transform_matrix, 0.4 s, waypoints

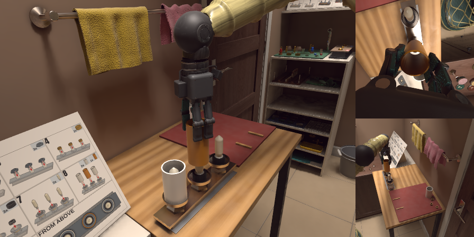R 699 86 1046, 0 -1 -100, -80 60 0, 56. Camera 444 556 1315, 50 -76 -41, -85 -53 -6
matrix: -0.604 -0.797 0.000 0.699 -0.797 0.604 -0.005 0.086 0.004 -0.003 -1.000 1.046; gripper: 0.056

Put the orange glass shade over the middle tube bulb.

matrix: -0.604 -0.797 0.002 0.698 -0.797 0.604 -0.005 0.086 0.003 -0.005 -1.000 1.002; gripper: 0.045
